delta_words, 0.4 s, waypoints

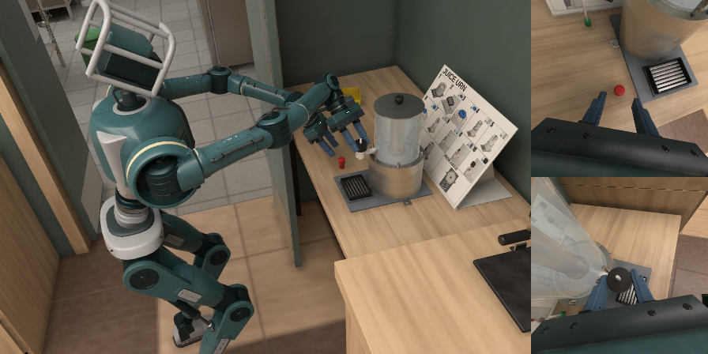R 191 893 1222, 42 75 -51, -77 0 -64, 39. L 117 998 1359, 53 83 -17, -31 0 -95, 45. Base. Camera 1080, -7 63 78, 99 12 0

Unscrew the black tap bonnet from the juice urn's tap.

R right 1 ccw 15 close 38 L right 0 B500500500
